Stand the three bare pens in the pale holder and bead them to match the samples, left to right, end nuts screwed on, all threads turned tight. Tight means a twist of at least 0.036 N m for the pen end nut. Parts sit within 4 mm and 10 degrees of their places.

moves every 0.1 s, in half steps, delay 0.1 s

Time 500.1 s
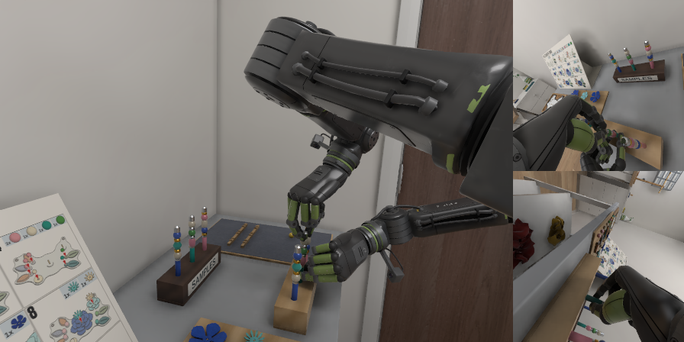C513 R526584395411537527471500404000t516536624i516555625m507545563r490543556l478542551e640537383 L525563396501600500590499543002t516462624i523448624m506443625r490460561l479460555e509488348

L502498496500572500500t499486495m500509496l500500498
L502498496500574500500i499504498r500499497l500499498e469486463
L504498495500574500500t499485494m500510495l500499498
L504498495500572500500e453510452
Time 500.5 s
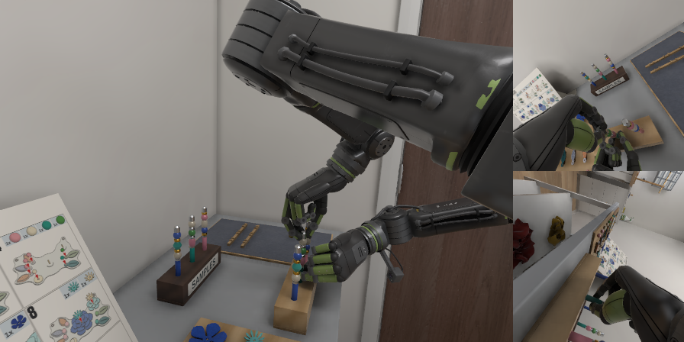C513 R525584395411537527471500404000t516536624i516555625m507545563r490543556l478542551e640537383 L525563396500600500599499488000t516462624i523450624m506443625r490460558l479460553e503484341

L503498498502572499500
L502498499502572499500t498486495i500502500m499511495r499499499l500499499
L500498497500574500500
L502498496499574498500e450538430
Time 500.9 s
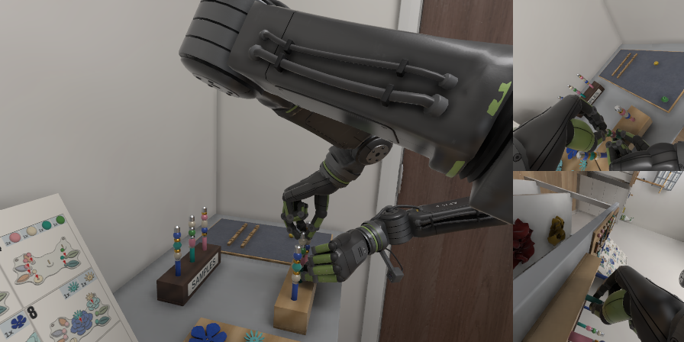C513 R525584395411537527471500404000t516536624i516555625m507545563r490543556l478542551e640537383 L525563395500600500578500437000t517461624i523450623m507442625r490459557l478459551e493486330

L500498497499572498500t497486495r500498499
L499498498502572499500
L500498497502574499500
L500498497499574498500
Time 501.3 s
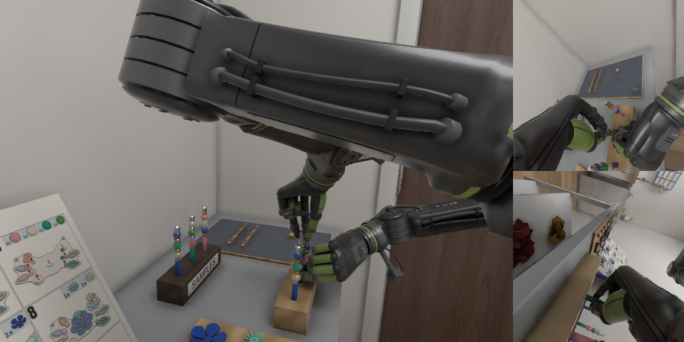C513 R525584395411537527471500404000t516536624i516555625m507545563r490543556l478542551e640537383 L525562395500600500533500405000t517461624i523450624m506442625r490457556l478458551e484493316

L500500500499572498500e485520462
L500500500499570498500
L502500499499566498500
L502500499499564496500e495524496
